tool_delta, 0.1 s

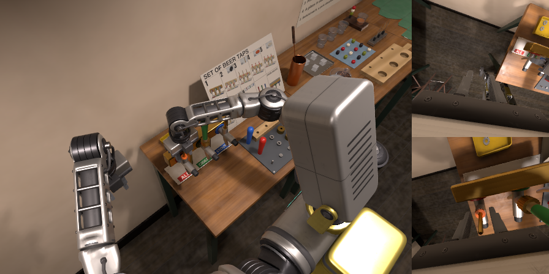R -101 871 521, 0 100 0, 76 0 65, 40. L -255 699 311, 0 100 0, 72 0 70, 34. Base. Camera 1052, -2 82 57, 100 3 0

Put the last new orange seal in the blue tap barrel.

R500500497 L500500500 B500500500
